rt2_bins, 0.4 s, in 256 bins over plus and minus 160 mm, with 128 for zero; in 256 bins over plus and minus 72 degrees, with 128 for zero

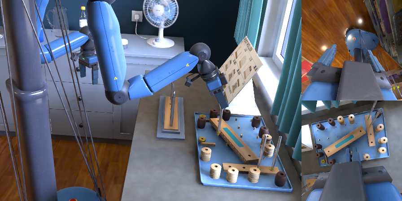R 467 -446 213, 38 -33 -87, -65 -76 1, 9. L 256 233 106, 0 0 -100, 10 -100 0, 94. Base. Camera -476 -1188 832, 55 69 -47, 80 -60 4

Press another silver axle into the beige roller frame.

0 134 203 127 128 128 128 255 128 128 128 128 128 128 0 128 128 128
